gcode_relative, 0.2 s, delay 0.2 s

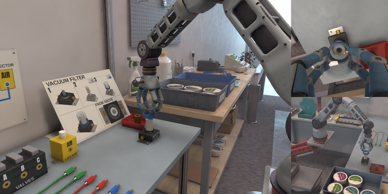R 836 -214 145, 1 0 -100, 97 -26 1, 40, tips 19 -29 146, 18 27 146, -18 26 146, -18 -29 146. Camera 387 584 451, 49 -83 -27, -86 -50 -1

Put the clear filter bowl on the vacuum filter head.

G91 G1 X-0.1 Y-0.1 Z-23.8 A0.0 B0.0 C0.0 S24.9
